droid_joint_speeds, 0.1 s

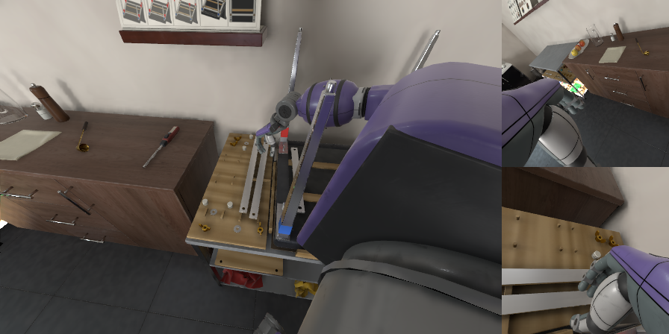R joints 32 88 -20 93 81 -47 11, 443 -509 81, -19 -1 -98, 98 -7 -19, 34, tips 15 22 125, 23 71 125, 6 71 126, -10 40 66. L joints 28 125 36 77 118 -89 8, 435 407 580, 0 0 -100, -100 0 0, 96, tips 15 12 123, 21 -106 124, 4 -106 125, -13 -107 122. Torso joints 384. Base. Head -50 45. Camera 153 -62 522, 45 -54 -71, -77 -64 0

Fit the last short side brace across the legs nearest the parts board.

[0.09, 1.05, -0.95, 0.38, 1.72, 0.63, -1.60, 0.65, 0.000, 0.000, 0.000, 0.000, 0.000, 0.000, 0.000, 0.000, 0.000, 0.000, 0.000, 0.000, 0.00, 0.00, 0.00, 0.00, 0.00, 0.00, 0.00, 0.00, 0.000, 0.000, 0.000, 0.000, 0.000, 0.000, 0.000, 0.000, 0.000, 0.000, 0.000, 0.000, 0.000, 0.000, 0.000, 0.00, 0.00, 0.00]
